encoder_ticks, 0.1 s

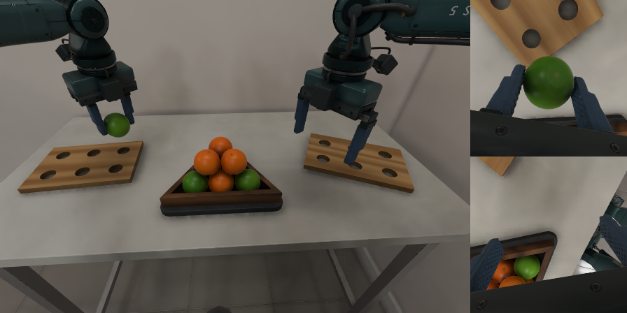R joints 128 40 -116 98 -62 87 -69, 455 -195 152, 0 1 -100, -87 -49 0, 110. L joints 119 32 -115 74 108 -88 82, 566 234 142, 10 9 -99, 71 -71 1, 53. Torso joints 263. Base. Head -4 38. Camera 116 -5 384, 79 -5 -61, -6 -100 0
3507,2508,731,3163,1346,3039,1260,110,3405,2413,742,2890,3276,1051,2978,53,263,0,0,2048,2007,2477

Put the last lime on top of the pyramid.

3526,2595,712,3180,1320,3071,1201,110,3412,2357,761,2903,3319,1040,3045,47,263,0,0,2048,2009,2476
